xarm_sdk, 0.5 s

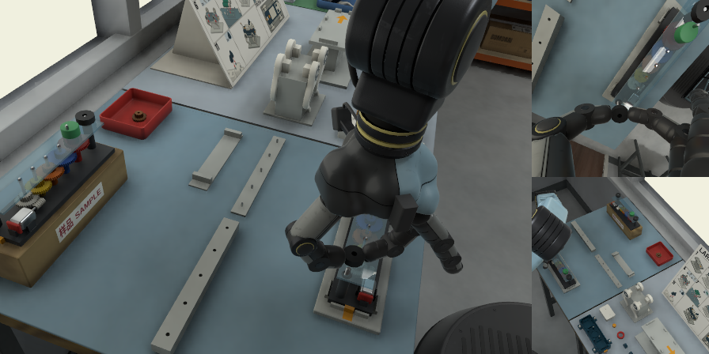R 552 230 87, -3 -2 -100, -88 -47 4, 21, tips 0 -24 158, 30 111 168, 0 20 160, -30 111 168. Camera 595 589 502, 15 -74 -66, -96 -26 8
arm.set_servo_cartesian([552.3, 229.5, 87.0, 177.8, -0.2, -61.9])
arm.set_gripper_position(118)
arm.move_thumb(0.0, -24.1, 157.5)
arm.move_index(30.3, 110.7, 167.8)
arm.move_middle(0.0, 20.3, 159.7)
arm.move_ring(-30.3, 111.2, 167.7)

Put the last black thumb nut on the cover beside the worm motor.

arm.set_servo_cartesian([552.5, 229.5, 77.6, 177.8, -0.2, -62.0])
arm.set_gripper_position(34)
arm.move_thumb(0.0, -22.4, 156.9)
arm.move_index(30.3, 110.4, 168.0)
arm.move_middle(0.0, 18.1, 158.4)
arm.move_ring(-30.3, 111.3, 167.0)
